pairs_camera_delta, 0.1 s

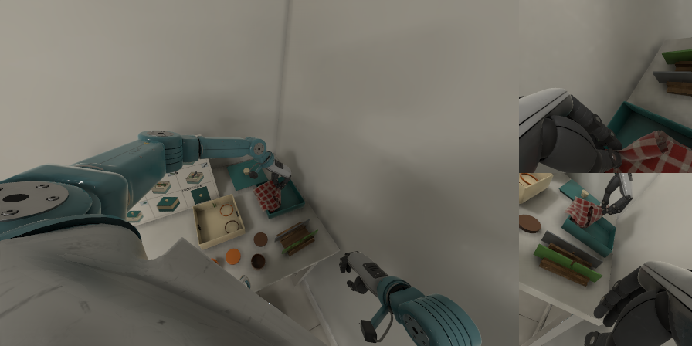R 245 286 479, 0 67 74, -9 -74 67, 18, tips 15 30 124, 21 63 125, 4 63 125. L 85 54 728, 0 67 74, -100 0 0, 0, tips 14 -40 124, 22 -52 126, 3 -51 125. Base. Head 32 48. Camera 1443, 0 -67 -75

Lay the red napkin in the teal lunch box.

R: position x=+0 y=+0 z=+0 grip=+1 thumb thumb_x=+0 thumb_y=-1 thumb_z=+0 index index_x=+0 index_y=+1 index_z=+0 middle middle_x=+0 middle_y=+0 middle_z=+0 | L: position x=+20 y=+7 z=+19 rotation rx=+0.6 ry=-1.5 rz=-1.6 thumb thumb_x=+4 thumb_y=-27 thumb_z=-12 index index_x=-3 index_y=+19 index_z=-9 middle middle_x=+1 middle_y=+7 middle_z=-4 | base forward=+0 left=+0 turn_left=+0.0 | head pan=-0.1 tilt=+0.0
